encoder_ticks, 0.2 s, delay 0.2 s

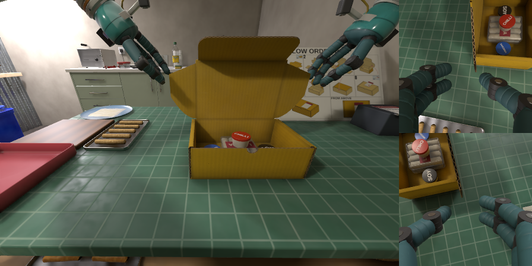R joints 80 75 -49 78 112 -79 30, 583 -293 181, 13 50 -86, 98 -17 4, 34, tips 0 -26 145, 12 25 147, -12 25 147. L joints 74 50 -30 93 86 -80 50, 580 93 189, 19 -58 -79, -98 -10 -17, 34, tips 0 26 146, 12 -25 147, -12 -25 146. Torso joints 433. Base. Head 0 26. Camera 195 0 220, 90 0 -43, 0 -100 0
2956,2896,1496,2936,3325,1152,2385,34,0,-26,145,12,25,147,-12,25,147,2892,2612,1711,3101,3025,1134,2622,34,0,26,146,12,-25,147,-12,-25,146,433,0,0,2048,2048,2341

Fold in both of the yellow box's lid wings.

2955,2871,1486,2978,3296,1185,2457,29,0,-23,146,12,20,147,-12,20,147,2965,2539,1638,3010,2990,1074,2743,29,0,22,146,12,-21,147,-12,-21,147,433,0,0,2048,2049,2340
